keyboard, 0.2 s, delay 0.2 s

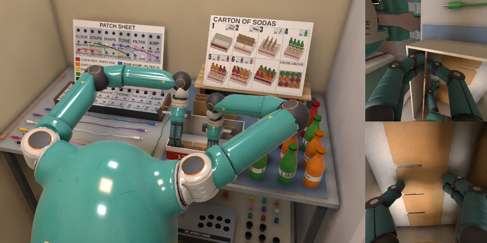R 104 924 946, 0 100 -2, -21 -2 -98, 76, tips 0 -52 146, 12 42 147, -12 41 147. L -36 848 915, -9 93 -37, 21 38 90, 0, tips 0 7 145, 12 -7 146, -12 -7 146. Base. Camera 955, -1 63 78, 100 2 0

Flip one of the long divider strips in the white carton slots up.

R> a1 s1 x19 thumb 0 -5 1 index 0 3 0 middle 0 3 0
